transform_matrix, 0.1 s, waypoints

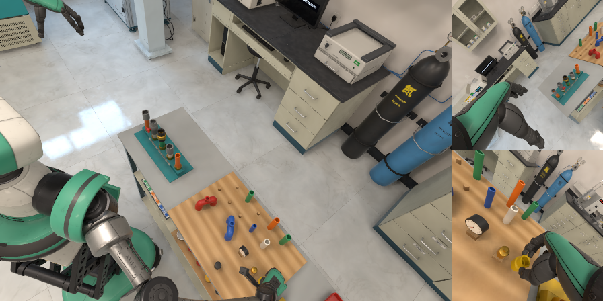R 52 -807 58, 1 0 -100, 84 -55 1, 26, tips 15 26 125, 24 66 126, 6 68 125, -10 41 66, -21 39 60. L 480 132 565, 0 0 -100, -62 78 0, 96, tips 15 12 123, 21 -106 124, 4 -106 125, -13 -107 122, -28 -104 102. Base. Camera -155 -541 1111, 57 4 -82, 27 -95 15
right matrix: 0.547 0.837 0.009 0.052 0.837 -0.547 0.002 -0.807 0.006 0.006 -1.000 0.058; gripper: 0.026; thumb: 0.015 0.026 0.125; index: 0.024 0.066 0.126; middle: 0.006 0.068 0.125; ring: -0.010 0.041 0.066; little: -0.021 0.039 0.060
left matrix: -0.784 -0.621 0.001 0.480 -0.621 0.784 0.000 0.132 -0.001 0.000 -1.000 0.565; gripper: 0.096; thumb: 0.015 0.012 0.123; index: 0.021 -0.106 0.124; middle: 0.004 -0.106 0.125; ring: -0.013 -0.107 0.122; little: -0.028 -0.104 0.102
base: 0.000 0.000 0.000

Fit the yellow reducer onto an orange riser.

right matrix: 0.537 0.843 0.005 0.051 0.843 -0.537 -0.002 -0.806 0.002 0.005 -1.000 0.053; gripper: 0.008; thumb: 0.015 0.026 0.124; index: 0.024 0.063 0.125; middle: 0.006 0.062 0.125
left matrix: -0.781 -0.624 0.005 0.480 -0.624 0.781 -0.002 0.133 -0.003 -0.005 -1.000 0.565
